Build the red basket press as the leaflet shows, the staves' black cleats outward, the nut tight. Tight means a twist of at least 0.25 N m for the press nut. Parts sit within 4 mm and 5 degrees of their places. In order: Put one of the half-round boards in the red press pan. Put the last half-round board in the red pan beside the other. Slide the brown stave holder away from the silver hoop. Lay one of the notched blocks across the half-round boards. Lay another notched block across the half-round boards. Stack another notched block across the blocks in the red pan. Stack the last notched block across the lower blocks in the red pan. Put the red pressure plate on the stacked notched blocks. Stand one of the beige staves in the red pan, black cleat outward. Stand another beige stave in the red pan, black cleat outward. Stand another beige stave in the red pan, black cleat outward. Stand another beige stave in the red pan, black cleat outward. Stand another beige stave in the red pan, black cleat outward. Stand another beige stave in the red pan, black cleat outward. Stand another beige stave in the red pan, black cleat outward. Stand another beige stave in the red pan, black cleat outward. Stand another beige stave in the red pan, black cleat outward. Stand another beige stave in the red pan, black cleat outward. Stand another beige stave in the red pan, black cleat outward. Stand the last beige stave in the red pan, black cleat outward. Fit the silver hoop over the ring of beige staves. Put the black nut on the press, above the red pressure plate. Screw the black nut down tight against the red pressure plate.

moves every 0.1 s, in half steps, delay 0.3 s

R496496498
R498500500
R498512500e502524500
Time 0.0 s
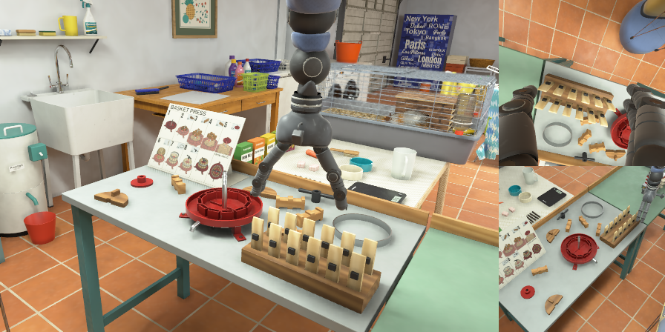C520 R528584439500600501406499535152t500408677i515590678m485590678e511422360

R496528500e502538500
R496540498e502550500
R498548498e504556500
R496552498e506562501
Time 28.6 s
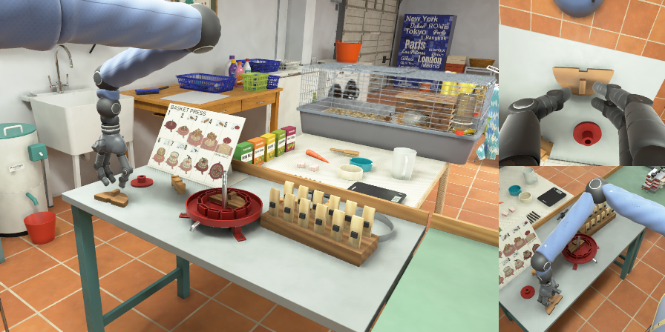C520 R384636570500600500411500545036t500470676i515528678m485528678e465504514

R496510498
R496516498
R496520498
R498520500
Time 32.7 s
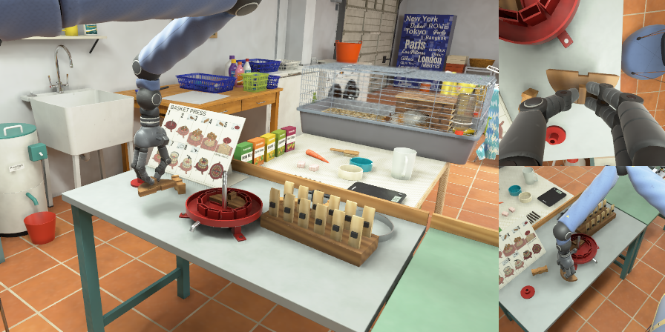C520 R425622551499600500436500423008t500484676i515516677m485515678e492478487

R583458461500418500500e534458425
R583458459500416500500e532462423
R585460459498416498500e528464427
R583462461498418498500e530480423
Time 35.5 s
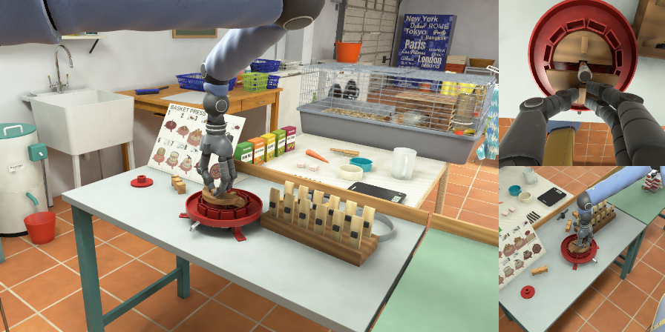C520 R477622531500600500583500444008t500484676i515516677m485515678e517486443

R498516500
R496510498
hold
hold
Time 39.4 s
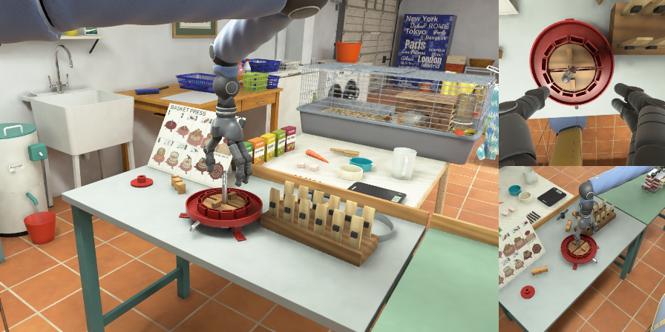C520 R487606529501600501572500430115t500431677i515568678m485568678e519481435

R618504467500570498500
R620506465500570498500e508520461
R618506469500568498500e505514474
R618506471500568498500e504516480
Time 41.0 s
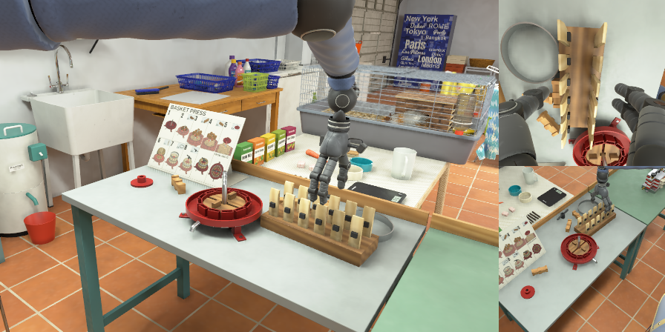C520 R562611511499600499437499422115t500430677i515568678m485568678e523489415

hold
hold
R494494499
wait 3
R498500502t500499500i500502500m500501500
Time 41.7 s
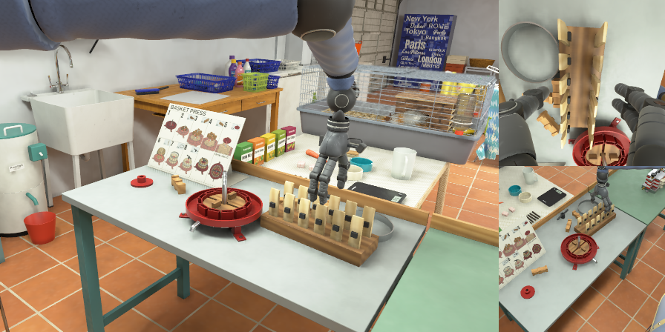C520 R562611511500600500437499422116t500430677i515568678m485568678e523489415

R500506504502500498500
R500510504
R500508502m500501500
R498508502
R496510500
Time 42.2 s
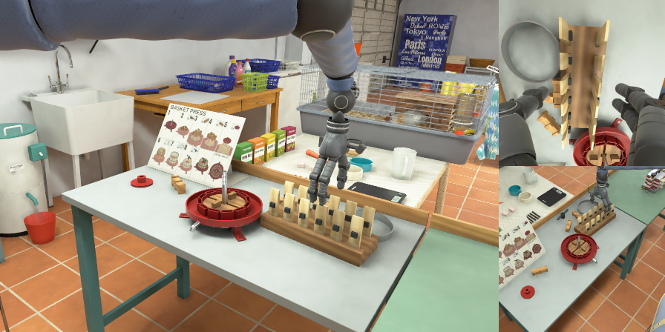C520 R563612512500600500437500422117t500430677i515569678m485569678e523490416

R496522498
R498534500
R498546500
R496554500
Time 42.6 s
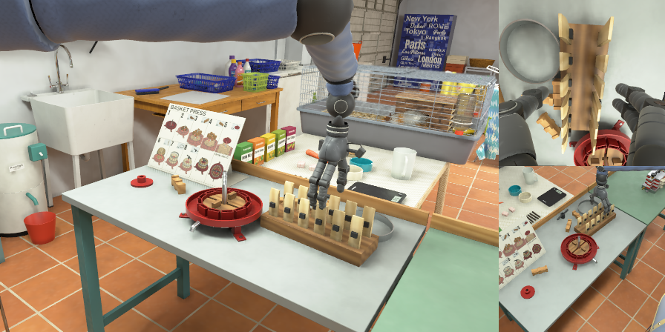C520 R563615513500600500437500422118t500429677i515570678m485569678e523491417

R496556498
R496552498
R496542498
R498528500
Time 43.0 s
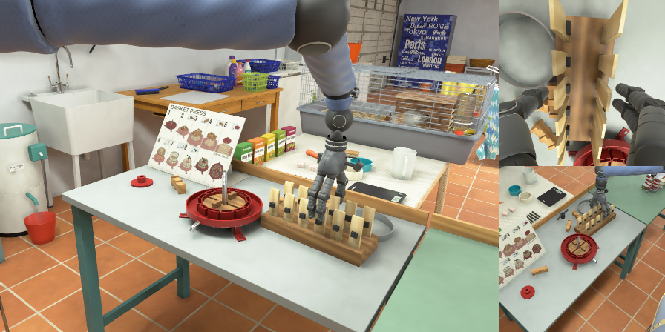C520 R563627513500600500437500422118t500429677i515570678m485569678e523495419

R498514498
hold
hold
hold
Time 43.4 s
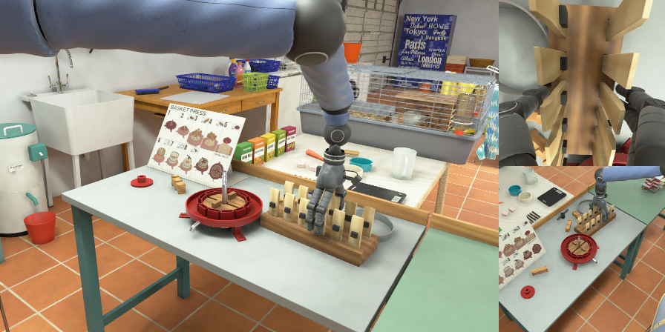C520 R563635513500600500437500422118t500429677i515570678m485569678e522500422

Rt500504500i500496500m500497500
Rt500512500i500488500m500489500
Ri500488500m500489500
Rt500509500i500488500m500489500
Rt500505500i500489500m500489500
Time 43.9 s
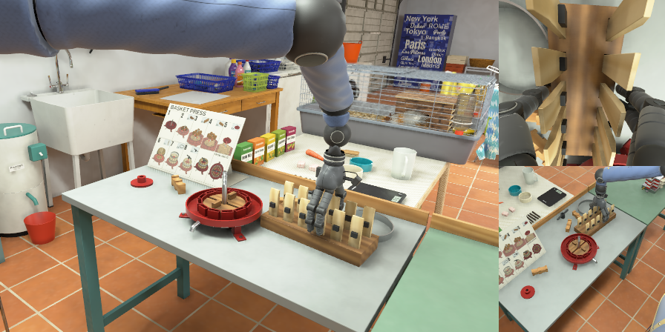C520 R563636513500600500437500422117t500430677i515569678m485569678e522500422

Ri500495500m500495500
Rt500505500i500500501m500501500
Rt500502500i500499500m500500499
Ri500494500m500495500
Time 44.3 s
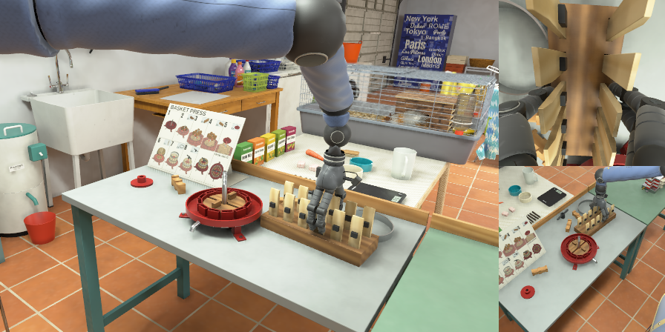C520 R563636513500600500437500422092t500442677i515556678m485556678e522500422

Rt500508500i500487499m500487499
Rt500518498i500480498m500480499
Rt500520498i500480498m500480498
Rt500524496i500475497m500476497
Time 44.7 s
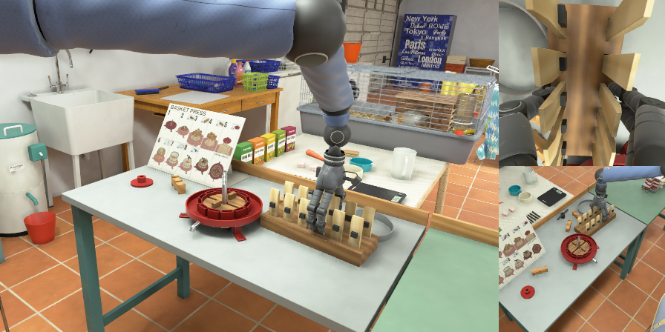C520 R563636513500600500437500422088t500445677i515555678m485556678e522500422

Rt500522496i500477497m500478497
Rt500519498i500479498m500480498
Rt500517498i500481498m500481498
Rt500514498i500482498m500483498
Rt500513499i500483499m500484499
Rt500513499i500484499
Rt500513499m500485499
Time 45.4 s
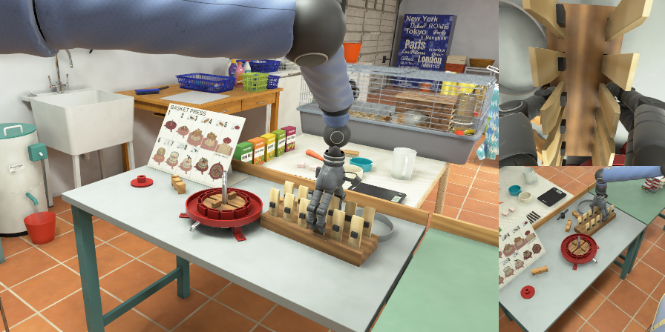C520 R562636512500600500437500422082t500448677i515551678m485552678e522500422

Ri500485499
Rt500514499
hold
Rt500515499
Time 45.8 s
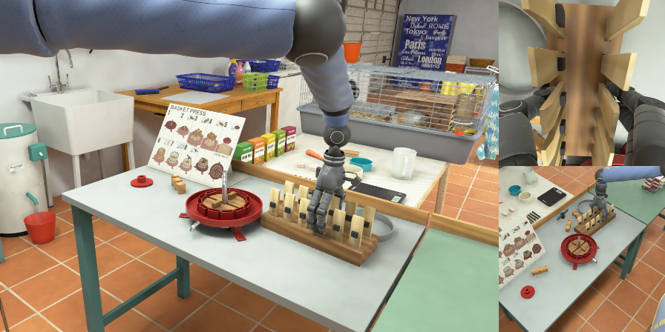C520 R563636512500600500437500422082t500447677i515551678m485551678e522500422

hold
R497494492i500485499m500485499e501498508
R498494482
R497496468
R497496453498498500500t500518498
R494496443i500487498
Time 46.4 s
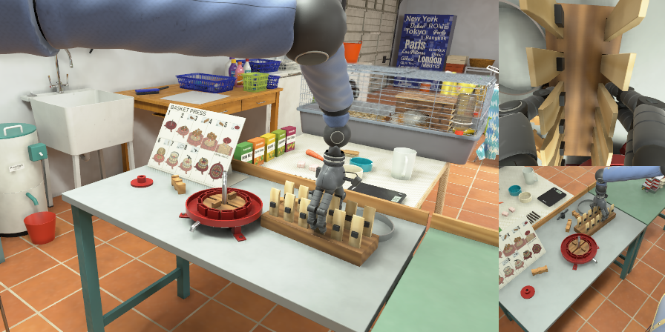C520 R562636512500600501438501422082t500445677i515549678m485550678e522499421

R493496439500498500500
R491496439m500488498
R489496438t500518498i500488498
R486496442498496500500m500489499
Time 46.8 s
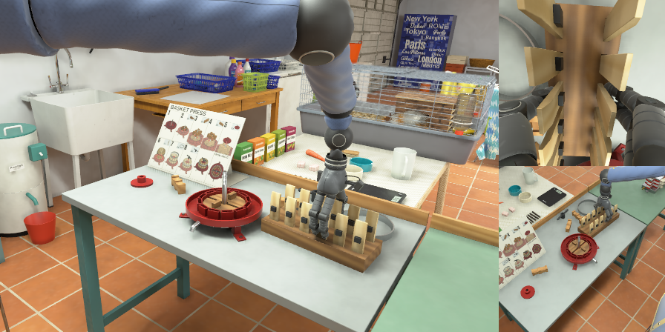C520 R562636503501600500438501422082t500444677i515548678m485549678e523499414

R484496444i500489499
R482496446500496502500m500490499
R480496446t500518499
R478496447
